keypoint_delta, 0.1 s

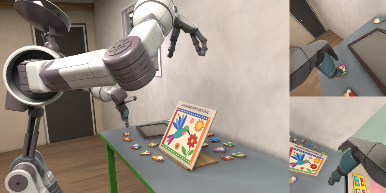R 179 -8 1054, 0 100 0, 97 0 24, 119, tips 21 -14 152, 30 130 154, 6 130 155. L -158 451 1644, 10 99 2, 19 0 -98, 23, tips 21 -28 153, 22 -88 155, 9 -54 93. Base. Camera 538, -1 16 99, 100 6 0

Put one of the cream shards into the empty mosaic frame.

R500500500 L490521500501499506499499496t500500500i500500500m500500500 B500500500
